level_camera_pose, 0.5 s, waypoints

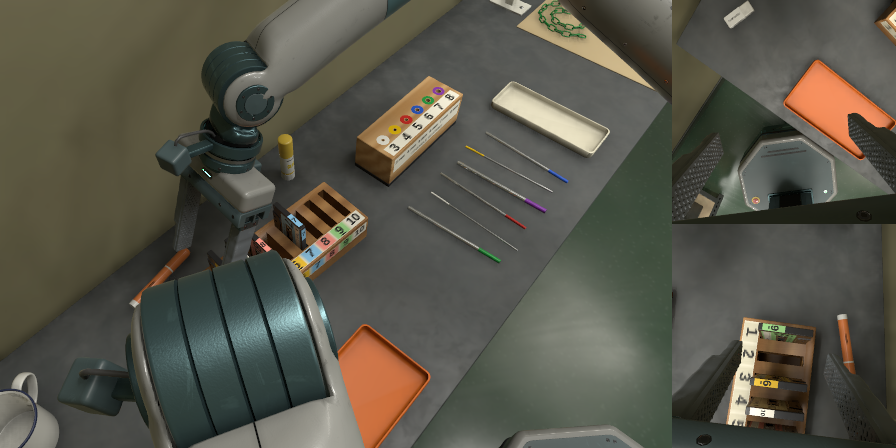R -167 611 365, -29 91 -29, -70 1 72, 84. L -38 472 84, 0 100 0, -7 0 100, 128. Camera 754, 1 82 57, 100 -1 0
R458653341471591471430501572084 L490618271500600500493500600128

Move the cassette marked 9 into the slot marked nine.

R451654334470591471431500572084
